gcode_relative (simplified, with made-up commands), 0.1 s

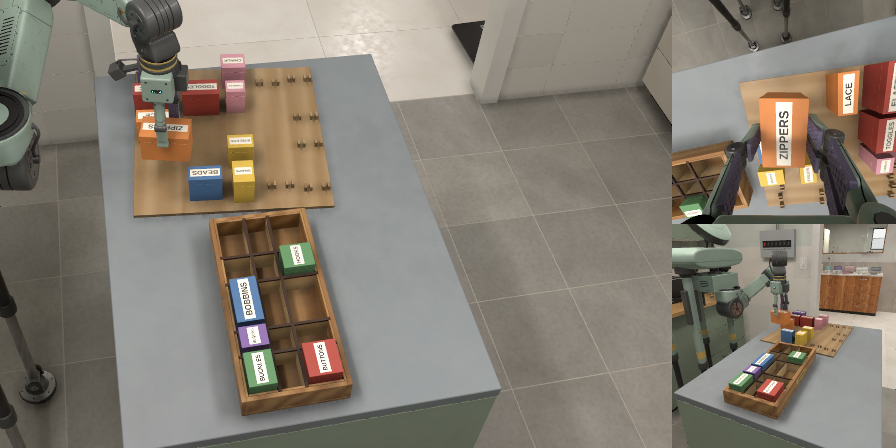R 509 38 1025, 0 0 -100, 23 97 0, 53. Base. Camera 462 -1129 2136, 21 61 -76, 97 -23 8

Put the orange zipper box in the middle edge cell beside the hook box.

G91 G1 X14.2 Y-25.9 Z1.5 A0.0 B0.0 C-5.5 S45.4
